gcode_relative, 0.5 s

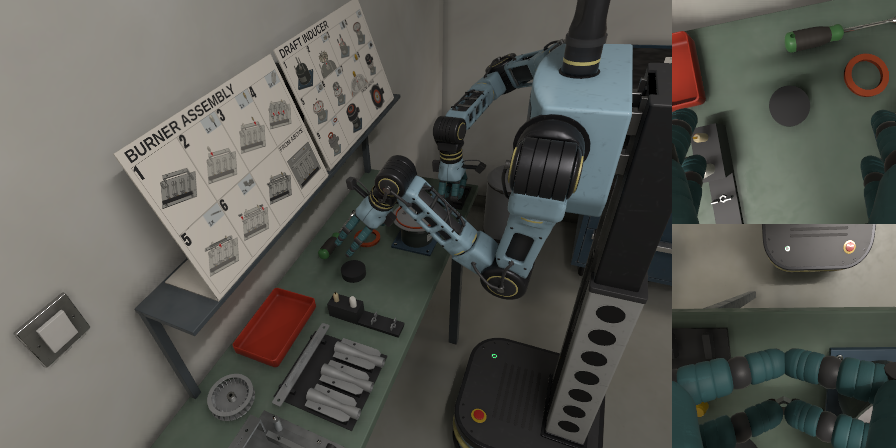R 308 -136 85, -8 0 -100, 1 100 0, 0, tips 19 -5 108, 19 6 108, -19 8 109, -19 -9 108. L 447 185 185, 48 -12 -87, -25 -97 0, 112, tips 19 66 131, 19 -66 131, -19 -66 131, -19 66 132. Base. Camera 49 920 876, 42 -66 -62, -89 -44 -13

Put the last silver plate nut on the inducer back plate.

T1 G91 G1 X21.0 Y86.7 Z14.3 A0.0 B0.0 C0.0 S0.6
T2 G91 G1 X-0.1 Y0.4 Z0.0
